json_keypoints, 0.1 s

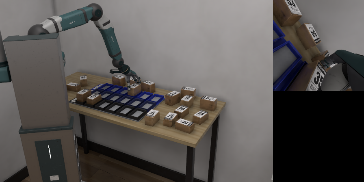R 356 -513 73, -17 -20 -97, 76 -65 0, 96, tips 15 -11 123, 21 104 125, 4 98 126. Base. Camera -1471 -329 851, 91 -10 -40, -12 -99 -3
{"arm": {"points": [376.6, -489.9, 189.1, 311.9, -475.5, 73.5, 399.7, -551.3, 73.1], "thumb": [14.6, -11.0, 123.3], "index": [20.9, 104.0, 124.7], "middle": [4.4, 98.0, 125.5]}, "base": [0.0, 0.0, 0.000]}

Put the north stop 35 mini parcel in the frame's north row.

{"arm": {"points": [377.7, -489.4, 176.9, 318.0, -479.7, 61.3, 395.4, -546.7, 61.1], "thumb": [14.6, 4.0, 127.3], "index": [20.9, 98.0, 126.7], "middle": [4.4, 95.0, 125.5]}}
